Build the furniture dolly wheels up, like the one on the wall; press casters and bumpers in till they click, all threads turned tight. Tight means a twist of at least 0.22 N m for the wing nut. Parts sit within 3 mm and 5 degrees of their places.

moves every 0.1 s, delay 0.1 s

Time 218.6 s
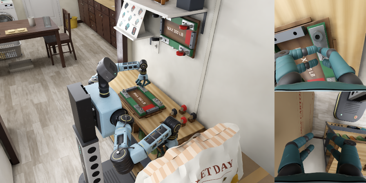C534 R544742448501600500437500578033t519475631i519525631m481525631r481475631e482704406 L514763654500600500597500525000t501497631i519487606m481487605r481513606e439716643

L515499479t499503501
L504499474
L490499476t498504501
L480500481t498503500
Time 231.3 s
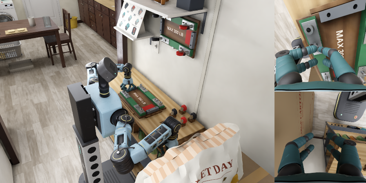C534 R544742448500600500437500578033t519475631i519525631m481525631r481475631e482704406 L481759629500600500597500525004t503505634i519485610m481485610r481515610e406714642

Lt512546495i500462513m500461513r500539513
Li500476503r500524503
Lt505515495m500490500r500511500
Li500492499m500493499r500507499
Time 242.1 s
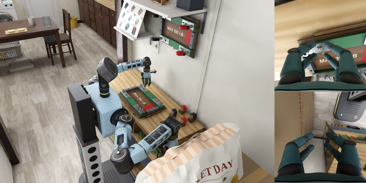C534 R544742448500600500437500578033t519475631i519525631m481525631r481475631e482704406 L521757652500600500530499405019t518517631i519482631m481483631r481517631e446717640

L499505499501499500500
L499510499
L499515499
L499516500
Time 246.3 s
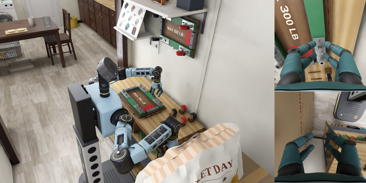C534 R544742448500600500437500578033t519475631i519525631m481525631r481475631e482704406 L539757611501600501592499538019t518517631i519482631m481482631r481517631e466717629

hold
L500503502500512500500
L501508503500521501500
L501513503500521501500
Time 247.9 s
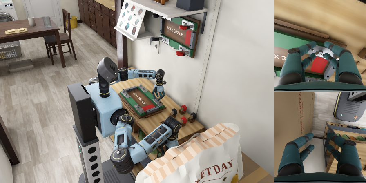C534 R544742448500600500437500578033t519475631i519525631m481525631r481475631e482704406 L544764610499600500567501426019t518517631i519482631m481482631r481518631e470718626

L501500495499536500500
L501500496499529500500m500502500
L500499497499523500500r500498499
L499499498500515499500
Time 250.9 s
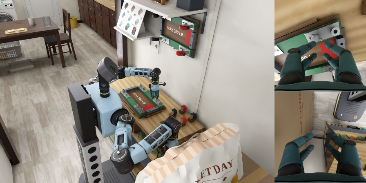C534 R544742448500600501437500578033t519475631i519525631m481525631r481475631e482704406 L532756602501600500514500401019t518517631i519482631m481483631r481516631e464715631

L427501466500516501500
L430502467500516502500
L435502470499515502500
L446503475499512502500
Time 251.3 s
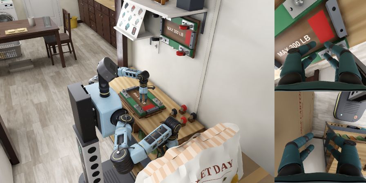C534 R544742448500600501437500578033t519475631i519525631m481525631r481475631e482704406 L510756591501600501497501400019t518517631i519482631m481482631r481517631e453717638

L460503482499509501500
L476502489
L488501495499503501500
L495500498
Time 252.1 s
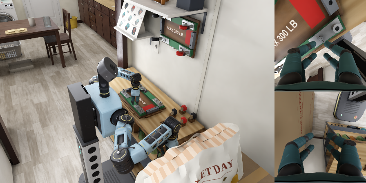C534 R544742448500600500437500578033t519475631i519525631m481525631r481475631e482704406 L497756585500600500487500401019t518517631i519482631m481482631r481517631e446718640

L499515495500479500500
L499516497500487500500
L499514499
L499511500500502500500
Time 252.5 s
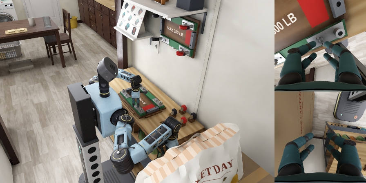C534 R544742448500600500437500578033t519475631i519525631m481525631r481475631e482704406 L497761584500600500506500400019t518517631i519482631m481482631r481517631e447720640

L499507503500519500500
L500504506500538500500
L501501509500553500500
L502500510500559500500
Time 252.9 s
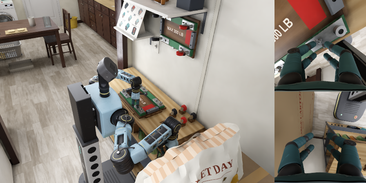C534 R544742448500600500437500578033t519475631i519525631m481525631r481475631e482704406 L497763585499600500483500401019t518517631i519482631m481482631r481517631e446721640

L504500509499561500500
L505500508499562500500i500501500
L506500507499563500500
L507500506500562499500
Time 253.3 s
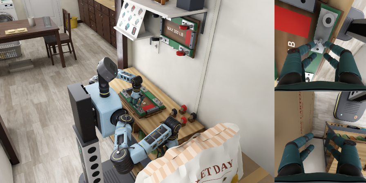C534 R544742448500600500437500578033t519475631i519525631m481525631r481475631e482704406 L499764588499600500425499434020t519518631i519482631m481482631r481517631e445721640

L508500504500557499500
L507500502500552499500i500502500
L506500501500544500500
L505500500500538500500t499498500
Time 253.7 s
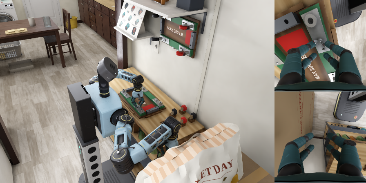C534 R544742448500600500437500578033t519475631i519525631m481525631r481475631e482704406 L501764589500600500401500490021t519519631i519481632m481482631r481517631e446721640

L504500499500531500500t499498499
L503500499500525500500t498497499i500503499
L501500499500516500500
L500500499500509500500
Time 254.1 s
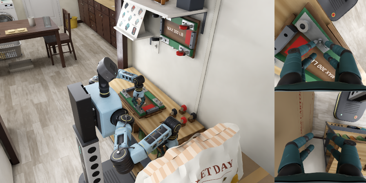C534 R544742448500600500437500578033t519475631i519525631m481525631r481475631e482704406 L503764589499600500403499523022t520519631i519481632m481482631r481517631e447721640

Lt498496499i500504499
hold
Lt497495499
hold
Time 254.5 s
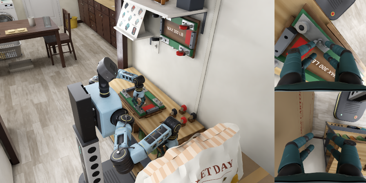C534 R544742448500600500437500578033t519475631i519525631m481525631r481475631e482704406 L503764589499600500404499526022t520519631i519481632m481482631r481517631e448721640

R502500505500494500500t500502499i500496499m500496499r500503499 L497499500500492500500i500505498
R507500514501483501500t500508498i500487497m500488497r500512497 L495499500500476500500
R514501526501468501500t500503499i500494499m500494499r500505499 L494494500500469500500t497495498
R521501537501454502500t500508498i500487496m500487496r500513497 L495485500500476500500i500506498
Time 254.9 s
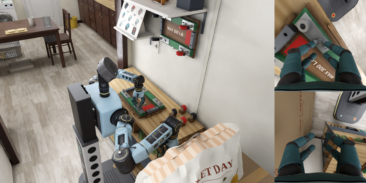C534 R545742450500600501430499571023t519480630i519519630m481519630r481480629e484704406 L502764589499600500401499512020t518518631i519482631m481482631r481517631e447721640

R525502545501445502500t500496502i500506502m500506502r500495502e563510511 L495479503500486500500
R527502550501440503500m500507502 L493479507500492500500e493488504
R527502551501439503500i500509502 L482481518500489500500t502502501i500499501
R527501552500438503500t500498500 L466480534500480500500t502503501i500497501
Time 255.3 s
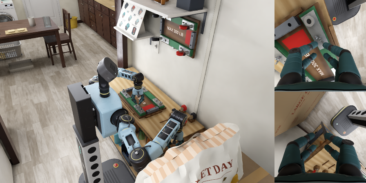C534 R554743464496600501402496519026t519478631i519520631m481521631r481479631e502706408 L501758590499600500400499494011t516514630i519486630m481482631r481517631e446719640

R527501552500438502500 L450480549500472500500t502503501i500496501
R526501552499438502500i500501500 L440481557500467500500i500497501
R527502552499438502500 L435483559501466500500
R527502551498438502500 L433485557501467501500
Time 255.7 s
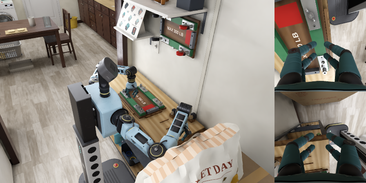C534 R563744480493600496413492452030t519477631i519523631m481523631r481477631e524710419 L486752605501600499406500465018t518517631i519483631m481482631r481517631e427715644

R528503551498438501500e544506552 L431486555501467501500
R527503551498438501500e536494551 L429487552500468501500e436488479
R527503551497438500500 L427487550500468501500
R527502550497439499500 L425488547500468500500
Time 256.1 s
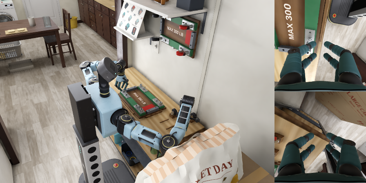C534 R572745497494599490464488407030t519477631i519523631m481523631r481477631e540713436 L465747623500600501425500434019t518517631i519482631m481482631r481517631e396710639

R528502550497439498500 L424489543499468500500
R528502549497438498500e515480544 L427489539500468501500
R528502549498438497500e507481528 L436490532500472501500e454464442
R529503549498438497500e509483540 L449492524501477501500e466455449
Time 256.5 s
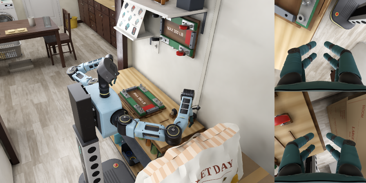C534 R581746513503599485531485406030t519477631i519523631m481523631r481477631e547711452 L442743637501600499452500412019t518517631i519482631m481482631r481517631e373714623

R528503548498438497500 L465494515501485502500e478456462
R529504548498438496500 L482495507
R529504549499438496500 L493498503501497501500
R529504549500438496500 L497499501
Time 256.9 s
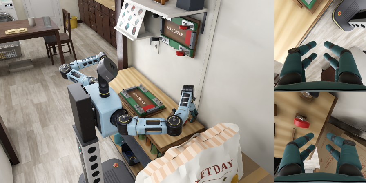C534 R591747529515598489583482448030t519477631i519523631m481523631r481477631e550706465 L431742642500600499467499405019t518517631i519482631m481482631r481517631e364702610

R529505548501438496500
R529506547501438495500
R527506542502443495500
R523506535502453496500
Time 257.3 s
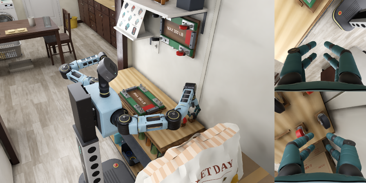C534 R600749545521598502597479513030t519477631i519523631m481523631r481477631e551706477 L431742642500600500468500405019t518517631i519482631m481482631r481517631e364702609

R517506524502467497500
R510505513501481498500
R505504504
R502502500501497499500
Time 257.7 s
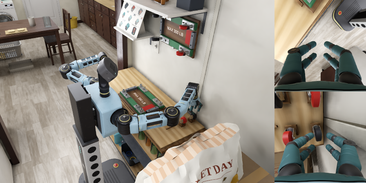C534 R605751554521597511585477546030t519477631i519523631m481523631r481477631e550707486 L431742643500600500468500405019t518517631i519482631m481482631r481517631e364702609

hold
R500499498
hold
hold
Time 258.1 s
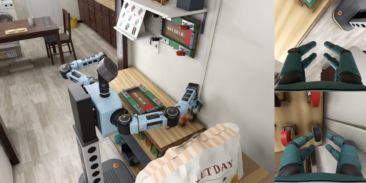C534 R606751554521597512585476548030t519477631i519523631m481523631r481477631e550708486 L431742642500600500468500405019t518517631i519482631m481482631r481517631e364702609

hold
hold
hold
R500500498 L501499498
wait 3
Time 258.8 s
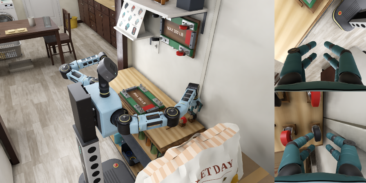C534 R606751554521597512585476547030t519477631i519523631m481523631r481477631e550708485 L431742642500600500468500405019t518517631i519482631m481482631r481517631e364702609

hold
R499508498
R499516498500499500500
R500523498
R500525499
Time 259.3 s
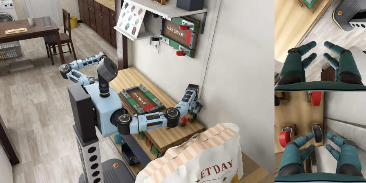C534 R606754554521597512584476548030t519477631i519523631m481523631r481477631e550709485 L431742642500600500468500405019t518517631i519482631m481482631r481517631e364702609

R500522499
R499516499t500505500i500496500m500495500r500505500
R499510498
Ri500495500m500495500r500505500
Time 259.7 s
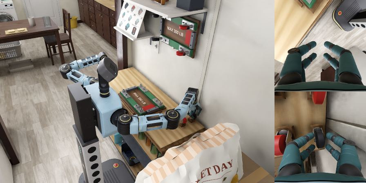C534 R606761554521597512584476548026t519479631i519522631m481522631r481479631e550712485 L431742642500600500468500405019t518517631i519482631m481482631r481517631e364702609

Rt500505500i500496500m500495500r500505500
Ri500496500m500495500r500505500
Rt500499500i500501500m500499500r500505500
Rt500508497i500487495m500487495r500512495
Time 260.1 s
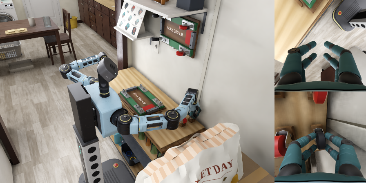C534 R606762553521597512584476548019t519483631i519519631m481518632r481483631e550712484 L431742642500600500468500405019t518517631i519482631m481482631r481517631e364702609

Rt500525487i500463478m500462477r500536477
Rt500537474i500450456m500449453r500549454
Rt500532480i500455465m500453462r500545463
R500497500t499532480r500544463
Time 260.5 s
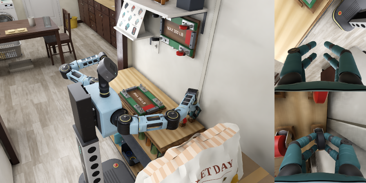C534 R606762553521597512584476548013t519485630i519515630m481516631r481486630e550713484 L431742642500600500468500405019t518517631i519482631m481482631r481517631e364702609

R500490500t499535476i500453458m500451455r500547456
R500481500t500538471i500450450m500449447r500549448
R499474499501502499500t500540469i500450447m500448444r500550445
R495471499501506499500
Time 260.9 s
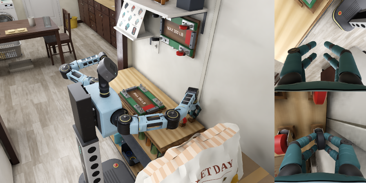C534 R606759553520597511584477548013t519485630i519515630m481515631r481486630e550712485 L431742642500600500468500405019t518517631i519482631m481482631r481517631e364702609

R481471499501519500500
R465473499500534501500t500538471i500451451m500450448r500549448
R452477499500548501500t500534477i500454460m500452458r500547457
R445480499500558501500t499535476i500453458m500452456r500547455
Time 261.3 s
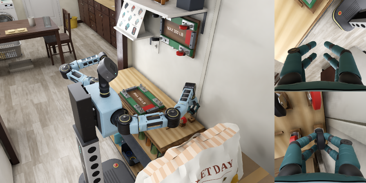C534 R599750554523597507593476528013t519485630i519515630m481515630r481486630e550708483 L431742642500600500468500405019t518517631i519482631m481482631r481517631e364702609

R443485500500562501500t499538472i500451451m500450449r500550448
R443488502500564502500t500539469i500450447m500449444r500550444
R445490503500564502500e494485517
R447491504501565502500e492474517
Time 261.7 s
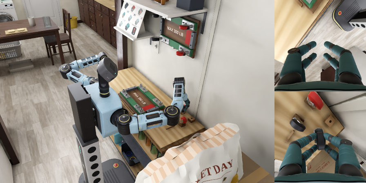C534 R582745554521597492590478464013t519485630i519514630m481515630r481486630e550705485 L431742642500600500468500405019t518517631i519482631m481482631r481517631e364702609

R450492504501565502500m500449445e491470517
R452493505501565502500e490471517
R455495507501565501500e490478516
R457495508501565501500e492486514
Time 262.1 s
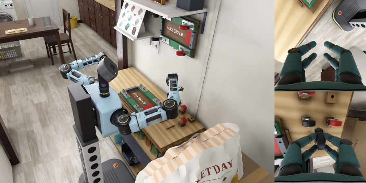C534 R565743556510598482545480413013t519485629i519514630m481515630r481486630e547697490 L431742642500600500468500405019t518517631i519482631m481482631r481517631e364702609

R459496510501565501500e494492511
R461496510502565501500
R463497511502565501500
R465497512502564500500
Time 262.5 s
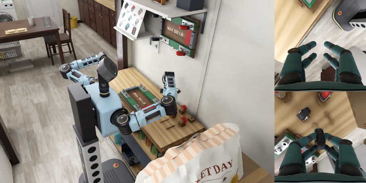C534 R552742559496598482477481405013t519486629i519514630m481515630r481486630e545693493 L431742642500600500468500405019t518517631i519482631m481482631r481517631e364702609

R467498514501564500500
R469499515501564500500
R471500517501565500500
R474501517501563500500
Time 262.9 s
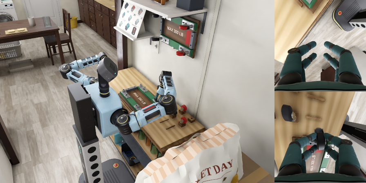C534 R542742565487599490420483443013t519486629i519514630m481515630r481486630e545692494 L431742642500600500468500405019t518517631i519482631m481482631r481517631e364702609

R478502516501557500500
R482504513501548500500
R488504509501533500500
R494504505501519500500
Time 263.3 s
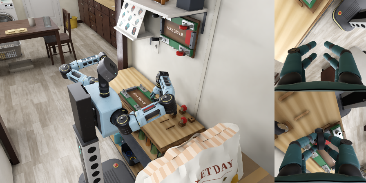C534 R535743570484599500401484500013t519486629i519514630m481515630r481486630e544690494 L431742642500600500468500405019t518517631i519482631m481482631r481517631e364702609

hold
hold
hold
hold
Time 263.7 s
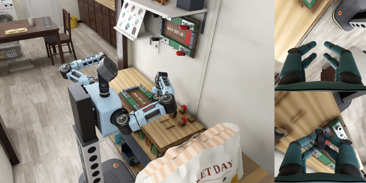C534 R534744571484599502402484511013t519486629i519514630m481515630r481486630e544690493 L431742642500600500468500405019t518517631i519482631m481482631r481517631e364702609

R499499498 B500501503
B501504512
B503508526
B504513540
B505517553
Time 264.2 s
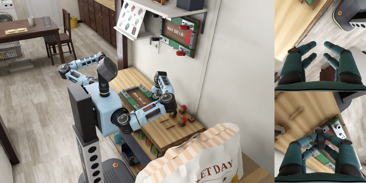C534 R532744575484599502402484507013t519486629i519514630m481515630r481486630e545690498 L427741643500600500471500404019t518517631i519482631m481482631r481517631e360702608

B505521563
B506523571
R499499499 B506525576
B507525580
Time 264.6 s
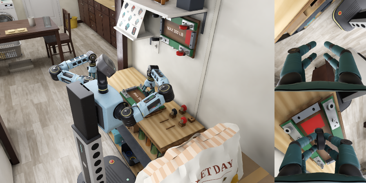C534 R518744599484599499402484490013t519486629i519514630m481515630r481486630e544690525 L403742648500600500488500401019t518517631i519482631m481482631r481517631e343702602

B507526580
B506525577
B506523571
B505520564
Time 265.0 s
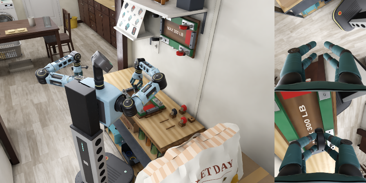C534 R494744626485599495406484469013t519486629i519514630m481515630r481486630e535690559 L371742647500600500510500401019t518517631i519482631m481482631r481517631e323702589

B505517554
B504514542
B503510529
B501505515
